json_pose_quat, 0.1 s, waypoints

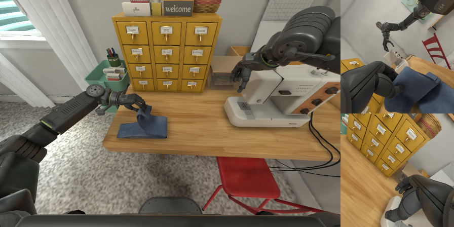R 491 -243 1022, -1 0 -100, 100 0 -1, 53, tips 13 6 105, 18 72 106, 3 72 105, -11 72 103, -24 74 92. L 507 140 861, 0 -58 -82, 0 82 -58, 6, tips 13 -33 103, 19 -52 106, 3 -52 105, -10 -48 103, -23 -48 92. Base. Camera 132 0 1266, 66 0 -75, 0 -100 0
{"right": {"position": [0.491, -0.243, 1.022], "rotation": [0.002, -0.708, -0.706, 0.002], "gripper": 0.053, "thumb": [0.013, 0.006, 0.105], "index": [0.018, 0.072, 0.106], "middle": [0.003, 0.072, 0.105], "ring": [-0.011, 0.072, 0.103], "little": [-0.024, 0.074, 0.092]}, "left": {"position": [0.507, 0.140, 0.861], "rotation": [0.001, -0.002, -0.953, 0.304], "gripper": 0.006, "thumb": [0.013, -0.033, 0.103], "index": [0.019, -0.052, 0.106], "middle": [0.003, -0.052, 0.105], "ring": [-0.010, -0.048, 0.103], "little": [-0.023, -0.048, 0.092]}, "base": [0.000, 0.000, 0.000]}

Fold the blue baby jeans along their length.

{"right": {"position": [0.491, -0.244, 1.021], "rotation": [0.002, -0.706, -0.708, 0.003], "gripper": 0.052, "little": [-0.023, 0.074, 0.092]}, "left": {"position": [0.506, 0.159, 0.832], "rotation": [0.001, -0.002, -0.951, 0.308], "gripper": 0.000, "thumb": [0.014, -0.047, 0.098], "index": [0.017, -0.042, 0.102], "middle": [0.004, -0.048, 0.103], "ring": [-0.010, -0.046, 0.103]}}
